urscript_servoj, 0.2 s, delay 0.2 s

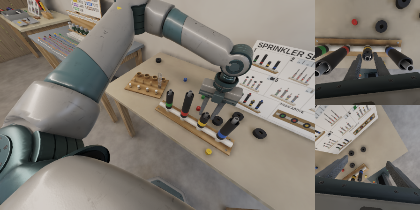R joints 142 40 -128 82 -53 96 -93, 603 -349 418, 0 0 -100, -83 -55 0, 128. L joints 107 14 -105 111 102 -75 93, 497 -15 138, 0 0 -100, 0 -100 0, 39. Torso joints 648. Base. Camera 123 35 569, 56 31 -77, 48 -88 0
servoj([2.4833, 0.6965, -2.2354, 1.4308, -0.9299, 1.6722, -1.6215]) # right
rq_move(0) # right
servoj([1.8727, 0.2481, -1.8302, 1.9347, 1.7844, -1.3018, 1.6176]) # left
rq_move(176) # left
set_torso([0.648])
set_base([0.000, 0.000, 0.0000])

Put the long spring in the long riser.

servoj([2.4839, 0.6968, -2.2354, 1.4319, -0.9300, 1.6721, -1.6209]) # right
servoj([1.9158, 0.2612, -1.7892, 1.9155, 1.8467, -1.3477, 1.5843]) # left
rq_move(164) # left
set_base([0.000, 0.000, 0.0001])
